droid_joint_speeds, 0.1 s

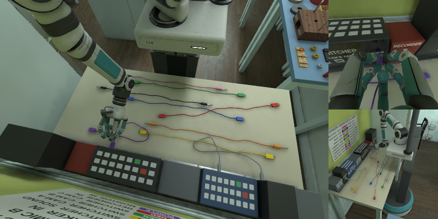R joints 36 62 132 -25 -74 136, 493 -192 90, 86 -14 -48, -48 -54 -70, 25, tips 0 -28 146, 27 -9 147, 7 10 146, 12 -17 93, -11 -3 146. Torso joints 856. Base. Camera 598 126 735, -39 -15 -91, -21 97 -7

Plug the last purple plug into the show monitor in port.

[-0.37, -0.08, 0.11, 0.91, 0.00, 0.32, 0.84, 0.000, 0.000, 0.000, 0.000, 0.000, 0.000, 0.000, 0.000, 0.000, 0.000, 0.000, 0.000, 0.000, 0.000, 0.000, 0.000, 0.000, 0.000, 0.00]
